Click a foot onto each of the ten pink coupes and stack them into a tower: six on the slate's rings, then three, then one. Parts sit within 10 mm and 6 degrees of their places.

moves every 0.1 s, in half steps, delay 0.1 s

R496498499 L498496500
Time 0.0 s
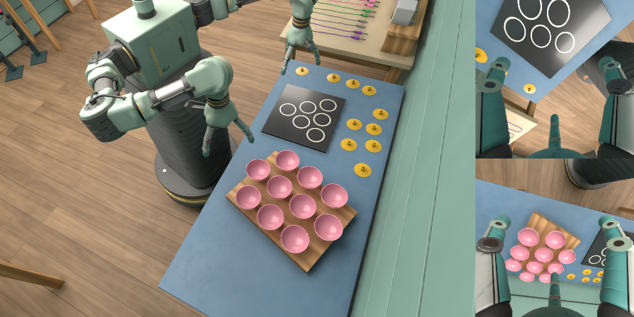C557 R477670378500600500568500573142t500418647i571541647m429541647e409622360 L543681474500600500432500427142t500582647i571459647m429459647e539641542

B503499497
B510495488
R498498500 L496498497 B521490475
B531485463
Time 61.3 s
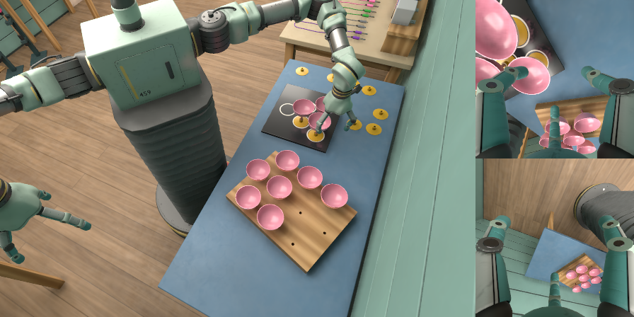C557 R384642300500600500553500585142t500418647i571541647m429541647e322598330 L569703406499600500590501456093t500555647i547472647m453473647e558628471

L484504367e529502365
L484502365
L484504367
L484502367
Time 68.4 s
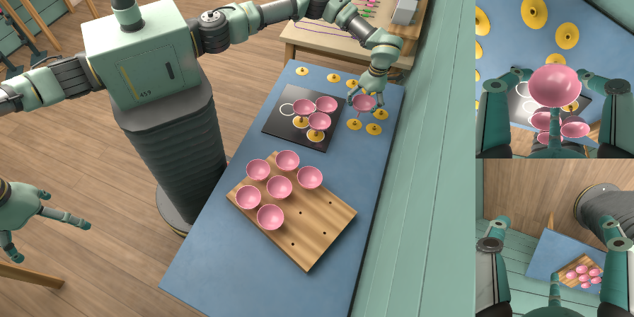C557 R384642300500600500553500585142t500418647i571541647m429541647e322598330 L605708437501600502549501413075t500546646i540477646m460477646e555628481

L497522504
L498514502
L498508502
hold
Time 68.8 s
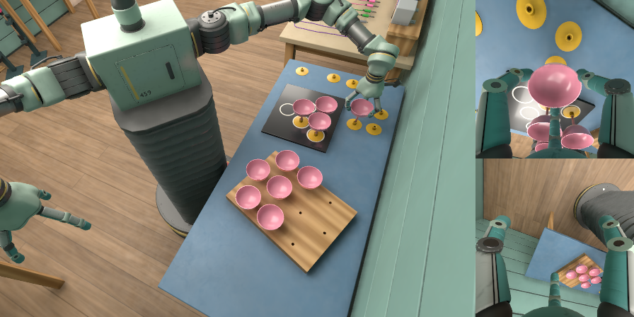C557 R384642300500600500553500585142t500418647i571541647m429541647e322598330 L605712437502600502549501413075t500546646i540478646m460477646e555628480

hold
Li484509497m516510497
hold
hold
L498476502
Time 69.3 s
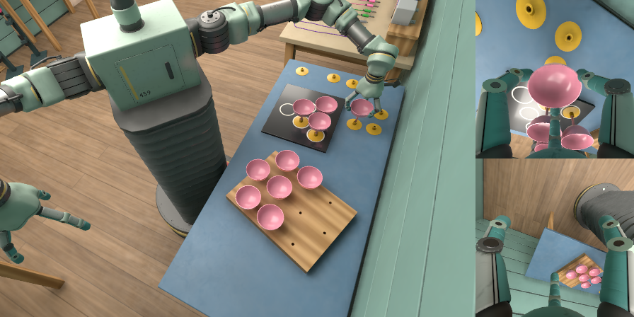C557 R384642300500600500553500585142t500418647i571541647m429541647e322598330 L605712437502600502549500413075t500546646i540477646m460477646e555629480

L498452502
L500430502
L497426504
L496444501
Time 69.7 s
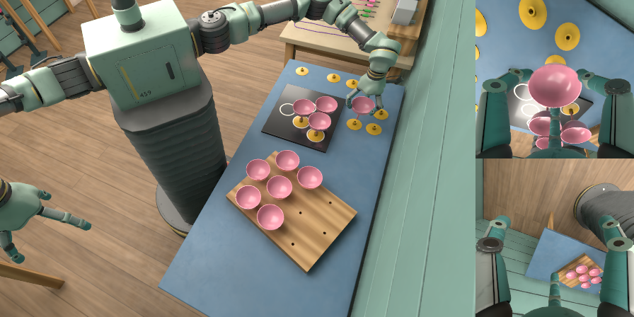C557 R384642300500600500553500585142t500418647i571541647m429541647e322598330 L605705437502600502549501413075t500546646i540477646m460478646e554628483

hold
hold
hold
hold
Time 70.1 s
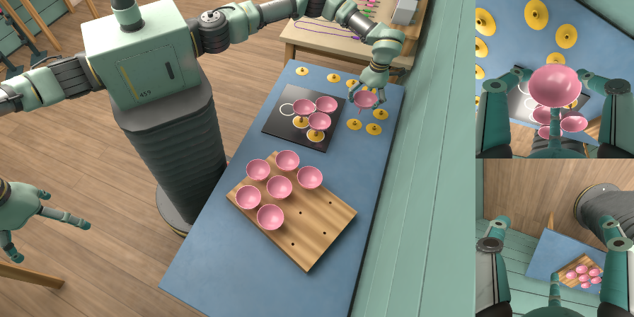C557 R384642300500600500553500585142t500418647i571541647m429541647e322598330 L605700437502600502549501413075t500546646i540477646m460478646e554627483

hold
hold
hold
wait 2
L498516502
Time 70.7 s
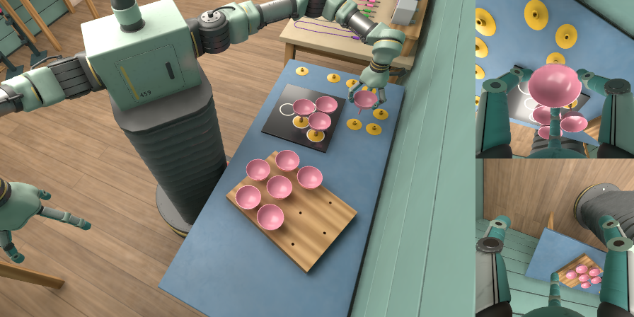C557 R384642300500600500553500585142t500418647i571541647m429541647e322598330 L605700437502600502549501413075t500546646i540477646m460478646e554627483

L498534502498500502500
L498550502
L498550502
L498542502
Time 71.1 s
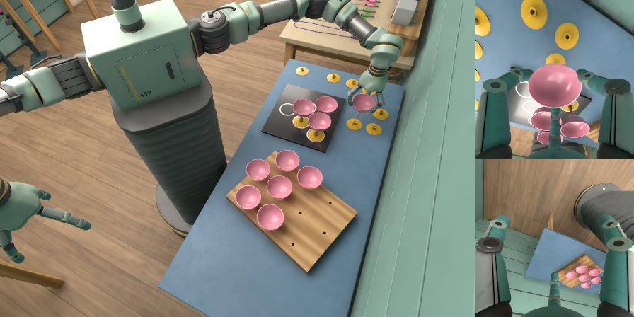C557 R384642300500600500553500585142t500418647i571541647m429541647e322598330 L605707437501600501549501413075t500546646i540477646m460478646e554628482

L498530502
L498520502
L498514502
hold
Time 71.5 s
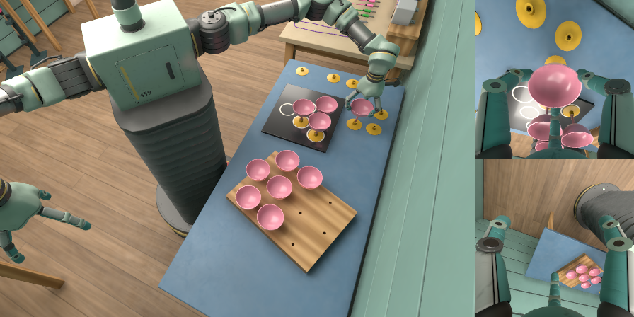C557 R384642300500600500553500585142t500418647i571541647m429541647e322598330 L605712437501600501549500413075t500546646i540477646m460478646e555628480

hold
L498504502
hold
hold
L498478502
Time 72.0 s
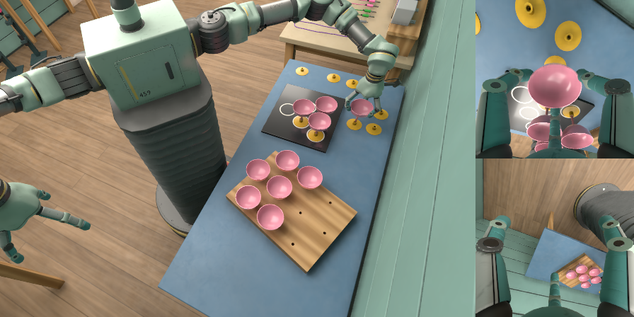C557 R384642300500600500553500585142t500418647i571541647m429541647e322598330 L605712437501600501549500413075t500546646i539477646m460478646e555628480

L498452502
L498430502
L498426502
L495446503
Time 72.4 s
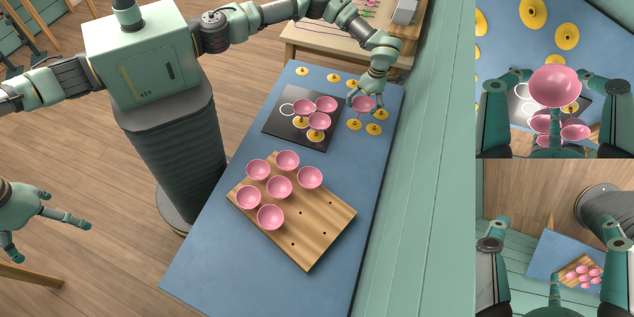C557 R384642300500600500553500585142t500418647i571541647m429541647e322598330 L605704437501600501549500413075t500546646i540477646m460478646e554627483

L496468501
hold
hold
hold
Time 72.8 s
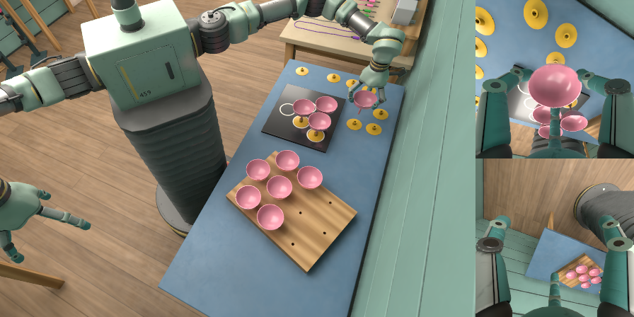C557 R384642300500600500553500585142t500418647i571541647m429541647e322598330 L605700437501600501549500413075t500546646i540477646m460478646e554627484

hold
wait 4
Lt500486497i485511497
L498506500
L498522500
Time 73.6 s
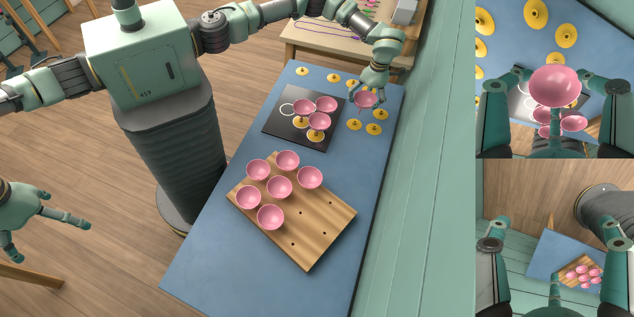C557 R384642300500600500553500585142t500418647i571541647m429541647e322598330 L605700437501600501549500413075t500546646i540477646m460477646e554627484

L498540500
L498550502
L498548502
L498538500500500500500
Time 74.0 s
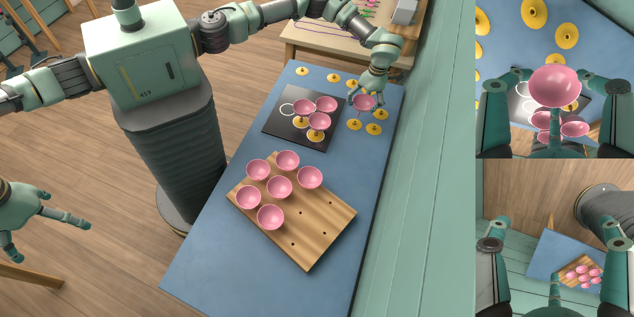C557 R384642300500600500553500585142t500418647i571541647m429541647e322598330 L605707437501600501549501413075t500545646i540477646m460477646e554628482

L498526500
L498518502
L496510501
hold
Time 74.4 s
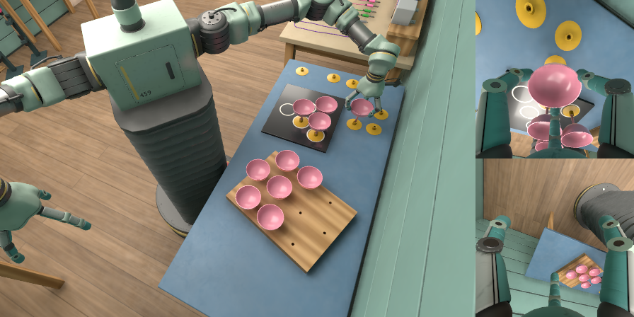C557 R384642300500600500553500585142t500418647i571541647m429541647e322598330 L605712437501600501549501413075t500545646i540477646m460477646e555628480

L498504502
hold
hold
L498504502t500487498i484510497
L498500502
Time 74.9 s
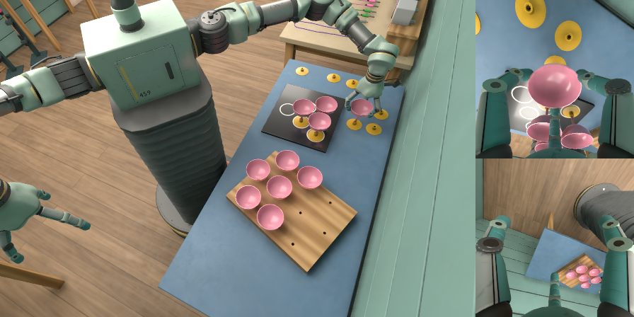C557 R384642300500600500553500585142t500418647i571541647m429541647e322598330 L605712437501600501549500413075t500545646i540477646m460477646e555628480

L498480502
L498454502
L498434502
L498426502
L496444501
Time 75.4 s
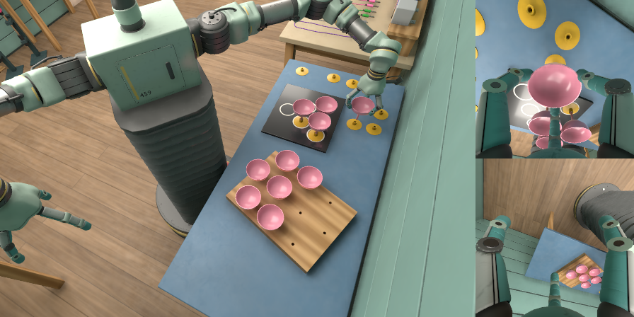C557 R384642300500600500553500585142t500418647i571541647m429541647e322598330 L605706437501600501549501413075t500545646i540477646m460477646e554627483

L496466499
hold
hold
hold
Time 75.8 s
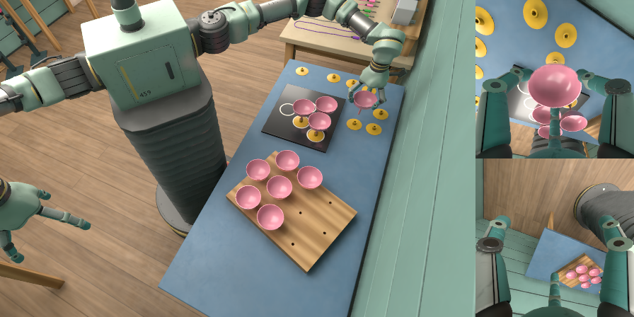C557 R384642300500600500553500585142t500418647i571541647m429541647e322598330 L605700437501600501549500413075t500545646i540477646m460477646e554627483

hold
hold
hold
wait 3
L498516502
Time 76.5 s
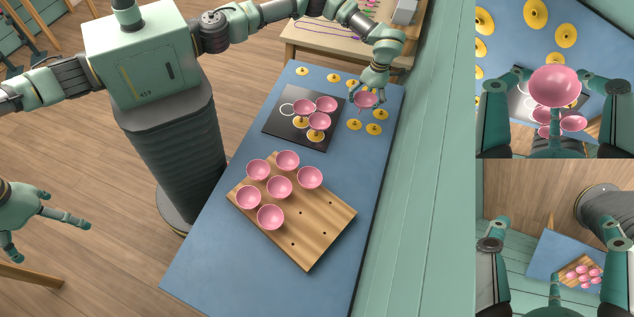C557 R384642300500600500553500585142t500418647i571541647m429541647e322598330 L605700437501600501549501413075t500545646i540477646m460477646e554627483

L496534501502500500500
L496548501
L496550501
L498542502
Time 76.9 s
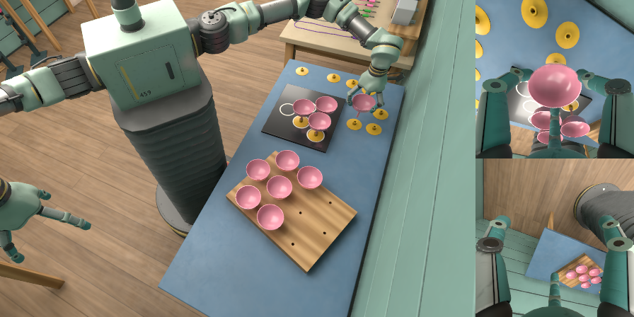C557 R384642300500600500553500585142t500418647i571541647m429541647e322598330 L605707437500600502549502413075t500545646i540477646m460477646e555627481

L498530502
L498520502
L498514500
L498508502
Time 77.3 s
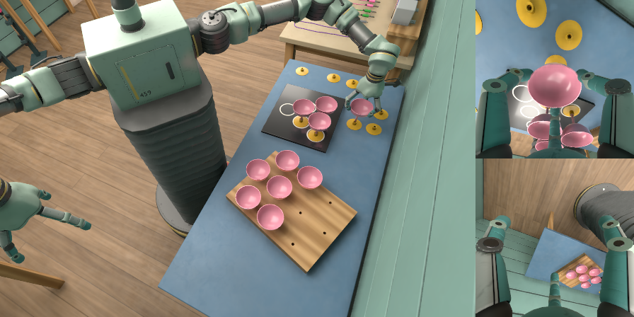C557 R384642300500600500553500585142t500418647i571541647m429541647e322598330 L605712437501600502549501413075t500545646i540477646m460477646e555628480

hold
L498504502
hold
hold
L498494502i484509498
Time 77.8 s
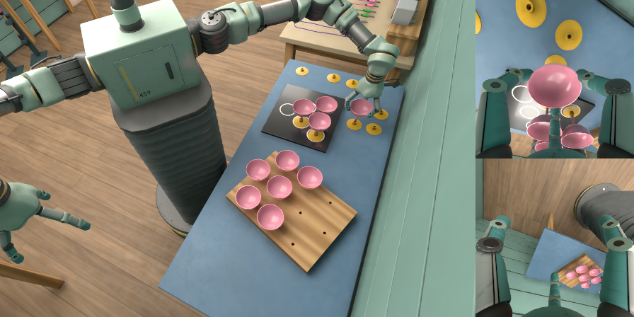C557 R384642300500600500553500585142t500418647i571541647m429541647e322598330 L605712437501600502549501413075t500545646i540477646m460477646e555628480

L498484502
L498482502496502501500
L500484500494500501500
L498494502493500503500
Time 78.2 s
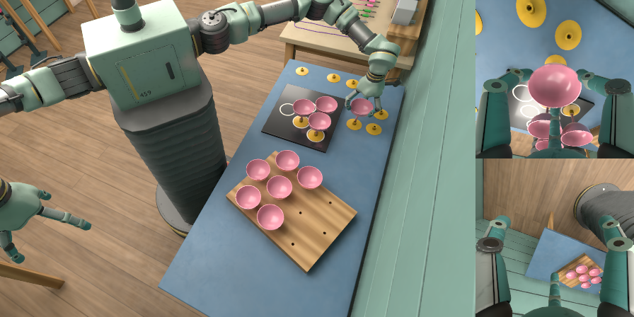C557 R384642300500600500553500585142t500418647i571541647m429541647e322598330 L605710437500600501549501413075t500545646i540477647m460477646e555628481

L498500502
L496506501
L498508500
L498510500
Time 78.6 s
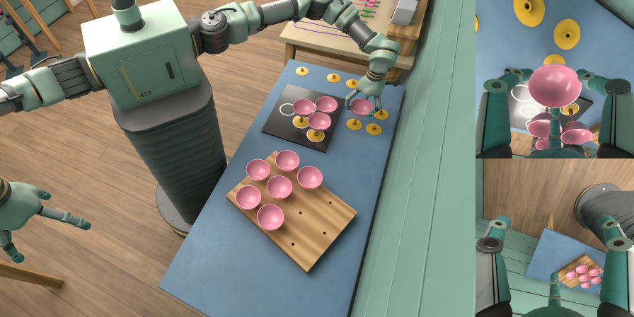C557 R384642300500600500553500585142t500418647i571541647m429541647e322598330 L605711437499600499549500413075t500545646i540477647m460477646e555628481

L498510500
L498508502
hold
hold
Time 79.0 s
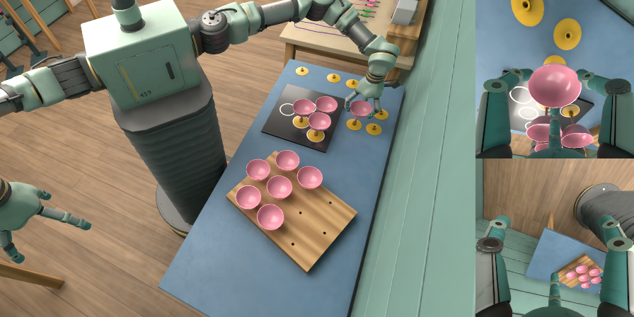C557 R384642300500600500553500585142t500418647i571541647m429541647e322598330 L605713437499600499549500413075t500545646i540477647m460477646e555628480

hold
hold
hold
L496496499
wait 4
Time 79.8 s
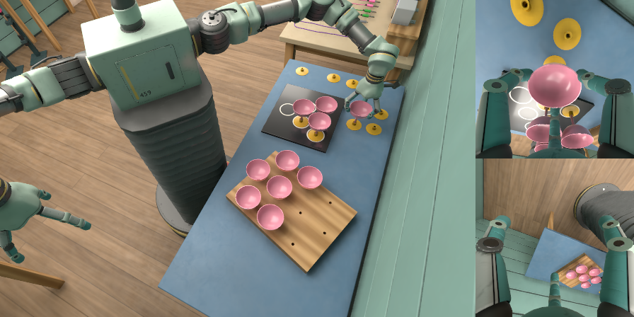C557 R384642300500600500553500585142t500418647i571541647m429541647e322598330 L605713436499600499549500413075t500545646i540477647m460477646e555628480

L498500500
L498506500t500490498i487507498m512508498
L498508502t500497500i496503500m504503500
L496510501t500501500i501500500m499500500
L496528501500500498500t500502500i502499500m499499500
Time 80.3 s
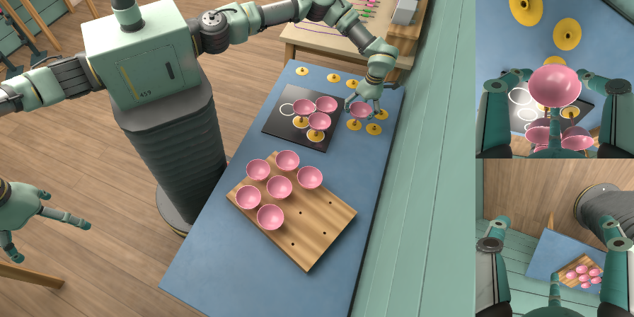C557 R384642300500600500553500585142t500418647i571541647m429541647e322598330 L605715436499600499549499413078t500547646i541477647m459477647e555628479

L496550499502500498500t500503500i503498500m498498500
L498574500
L498584500
L500580502
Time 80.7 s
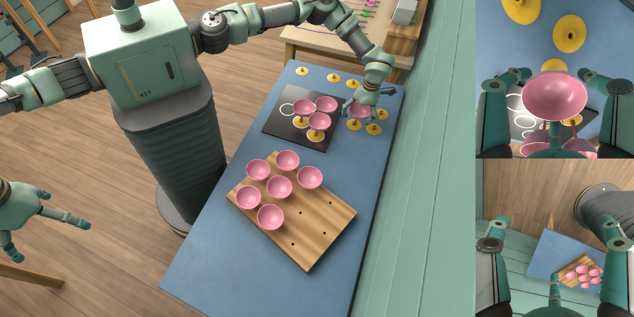C557 R384642300500600500553500585142t500418647i571541647m429541647e322598330 L605725436499600500549500413083t500549646i543475647m457475647e557631474

L497564504
L499546506
L499534508t500505500i504498499m496498500
L499534508t500506500i504498499m496498500
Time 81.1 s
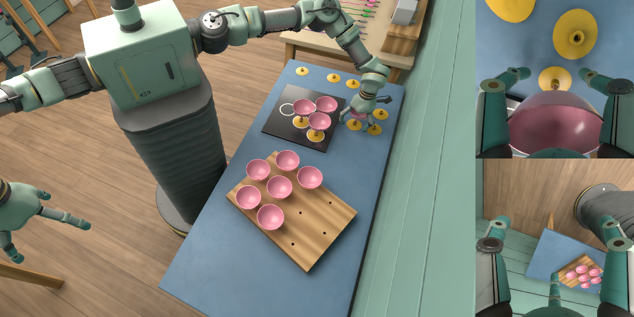C557 R383642300500600500553500585142t500418647i571541647m429541647e322598330 L605733436500600499549499413089t500552646i546474647m455474646e558633470

Lm497498500
L499510504i501499500
L498484502
L498448500t500499501i499500501
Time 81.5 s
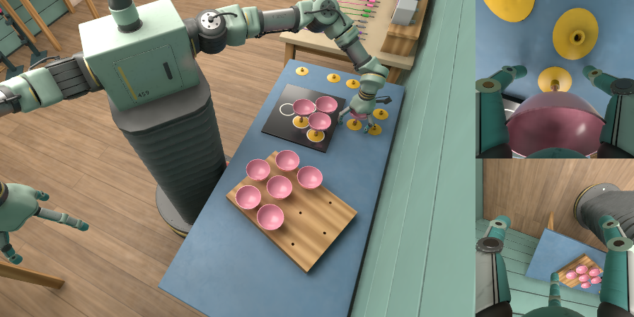C557 R383642300500600500553500585142t500418647i571541647m429541647e322598330 L605733436500600500549500413098t500557646i550472646m451471646e558633470

L498414500t500494501i493504501m506504501
L496394501t500492500i490506500m509505500
L494398501t500492500i490506500m509505500
L494430501t500503500i503498500m497498500
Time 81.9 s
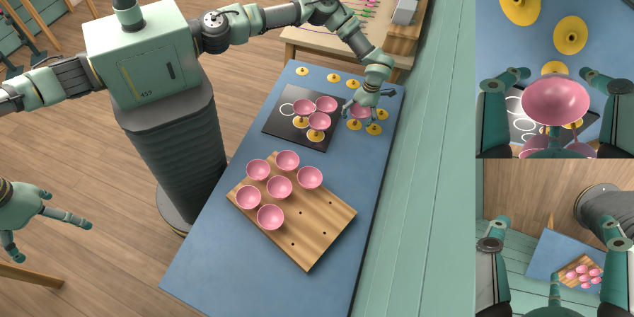C557 R384642300500600500553500585142t500418647i571541647m429541647e322598330 L605719436500600500549500413080t500549647i541477646m458476646e556629478

hold
L500488502
Lt500496500i496502500m504502500
Lt500489500i496503500m508505500
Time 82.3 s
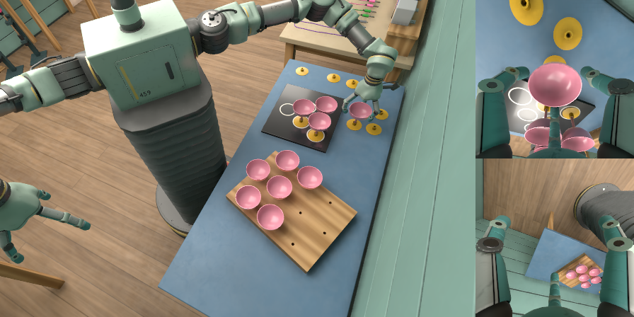C557 R384642300500600500553500585142t500418647i571541647m429541647e322598330 L605715436500600500549500413090t500553647i545474647m454473647e556628479

L498496502i496503500m504503500
Lt500495500i496503500m504503500
Lt500501500i496502500m500501500
Lt500496499m504503499
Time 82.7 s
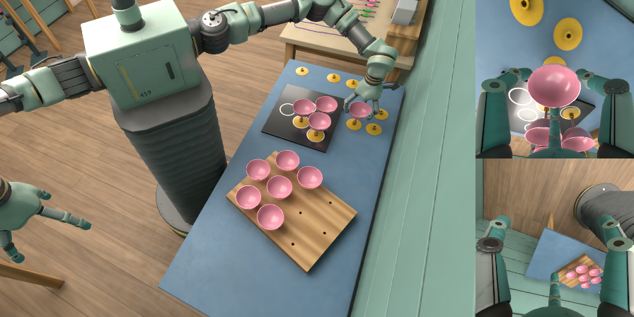C557 R384642300500600500553500585142t500418647i571541647m429541647e322598330 L605715436500600500549500413078t500546647i541476647m458476647e556628479

Lt500490498i490505498m511506498
Lt500485497i484509497m518509497
L498494502t500485497i483510496m518510496
L498476502500502500500
L495454505500504500500m517511496
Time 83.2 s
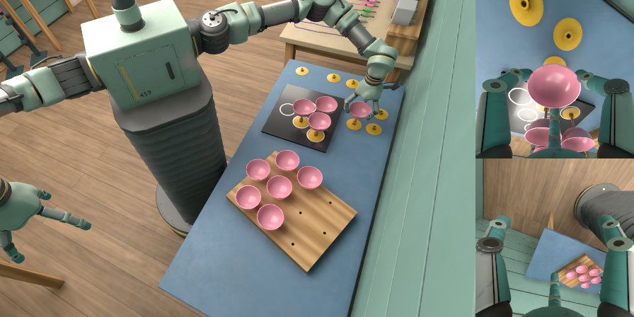C557 R384642300500600500553500585142t500418647i571541647m429541647e322598330 L605715436500600500549500413075t500544646i540477646m460476646e555628479

L488440522500508500500
L475438546500514500500e475486558
L461454578500518500500e461486580
L449468600500522500500e446486594
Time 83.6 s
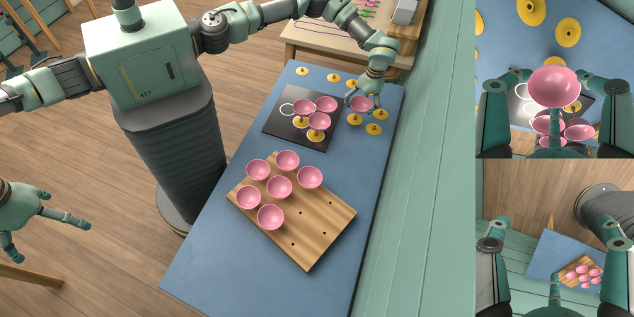C557 R384642300500600500553500585142t500418647i571541647m429541647e322598330 L603706440500600500544500410075t500544646i540477646m460477646e552626487

L437482612500524500500
L427486611500524500500
L417488601500524500500
L407486589500524500500e419478589
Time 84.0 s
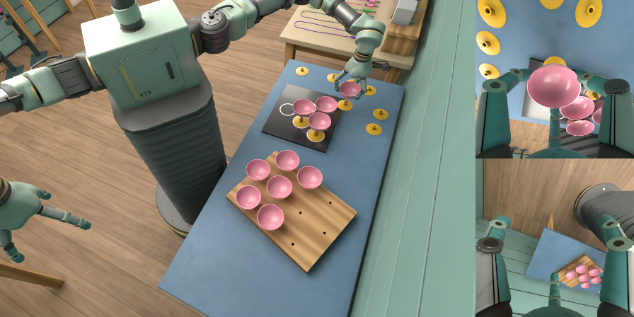C557 R384642300500600500553500585142t500418647i571541647m429541647e322598330 L595704456500600500534500406075t500544646i540477646m460477646e544623500

L392486566500524500500
L381486541500524500500
L377488506500524500500
L382490478500522502500e455486534
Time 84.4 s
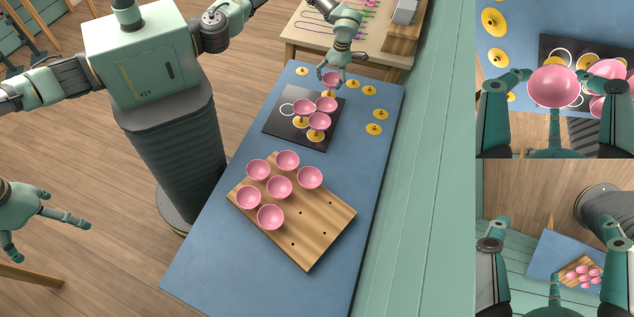C557 R384642300500600500553500585142t500418647i571541647m429541647e322598330 L576702468501600500519500402075t500544646i540477646m460477646e527618516

L405492464500520502500
L432494463500514502500
L460496474
L480496486500504500500
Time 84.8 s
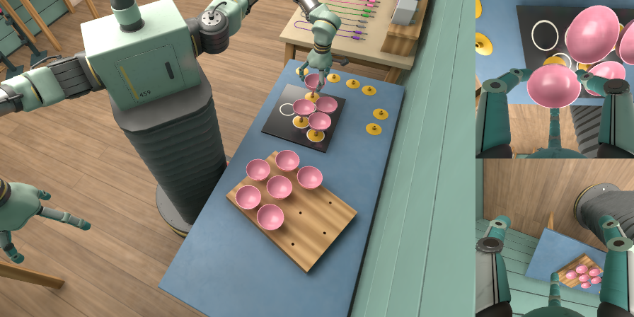C557 R384642300500600500553500585142t500418647i571541647m429541647e322598330 L561701463500600500508500400075t500544646i540477646m460477646e524617519

hold
hold
hold
Li484511496
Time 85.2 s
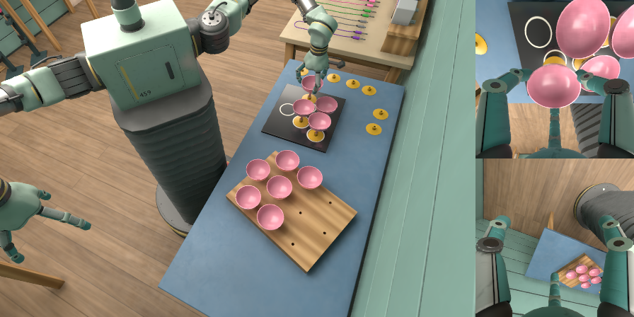C557 R384642300500600500553500585142t500418647i571541647m429541647e322598330 L559700462500600500507500400075t500544646i540477646m460477646e524617518

hold
hold
L500498502
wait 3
L498520500
L498542498502500500500
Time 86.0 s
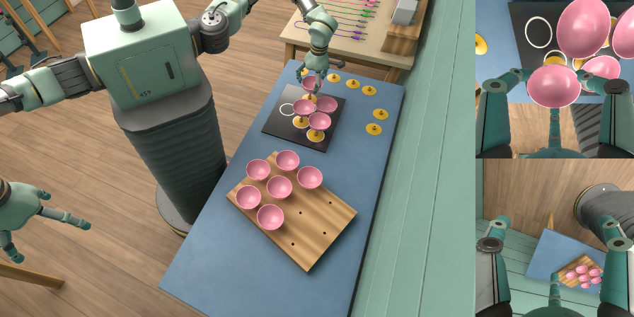C557 R384642300500600500553500585142t500418647i571541647m429541647e322598330 L560701462500600500507500400075t500544646i540477646m460477646e524617518

L498560498e523528486
L498560500
L500546502
L498528502
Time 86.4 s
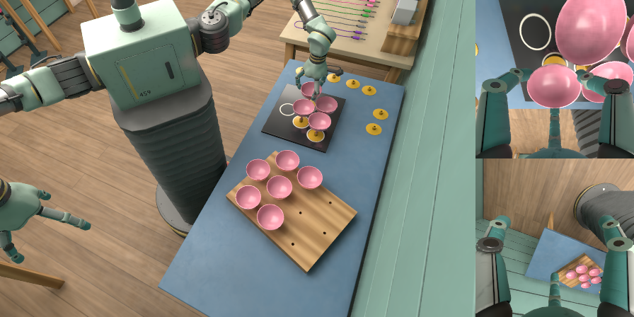C557 R384642300500600500553500585142t500418647i571541647m429541647e322598330 L560711462500600501507501400075t500544646i540477646m460477646e528621516

L498512502
hold
hold
hold
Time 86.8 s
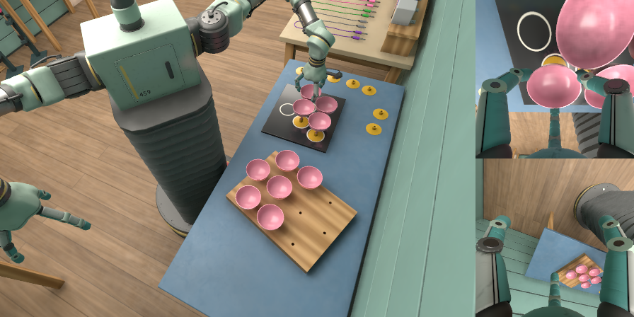C557 R384642300500600500553500585142t500418647i571541647m429541647e322598330 L559712462500600501507501400075t500544646i540477646m460477646e528622516

hold
Lt500493499i492505499m508506499
Lt500501500i500500501m500500501
Lt500502500i501499500m499499500
Lt500502500i502499500m498499500
Lt500503500i503498500m497498500
Lt500506500i504498500m496498500
